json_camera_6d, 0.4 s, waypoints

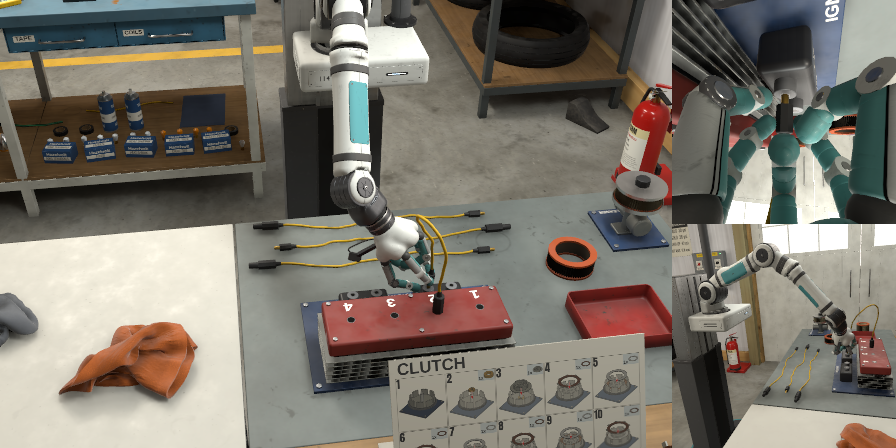R 185 106 1601, 61 69 40, 71 -70 13, 30, tips 0 -31 146, 26 -8 108, 10 14 151, 12 -17 93, -14 -5 149. Base. Camera 1164, 0 -79 -61
{"arm": {"position": [0.185, 0.106, 1.601], "rotation": [-0.366, -0.206, 0.908, 0.706, -0.697, 0.127], "gripper": 0.030, "thumb": [0.000, -0.031, 0.146], "index": [0.026, -0.008, 0.108], "middle": [0.010, 0.014, 0.151], "ring": [0.012, -0.017, 0.093], "little": [-0.014, -0.005, 0.149]}, "base": [0.000, 0.000, 0.000]}

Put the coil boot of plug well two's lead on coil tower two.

{"arm": {"position": [0.184, 0.108, 1.603], "rotation": [-0.367, -0.206, 0.907, 0.706, -0.696, 0.127], "gripper": 0.028, "thumb": [0.000, -0.031, 0.146], "index": [0.026, -0.008, 0.108], "middle": [0.008, 0.011, 0.150], "ring": [0.012, -0.017, 0.093], "little": [-0.013, -0.003, 0.148]}, "base": [0.000, 0.000, 0.000]}
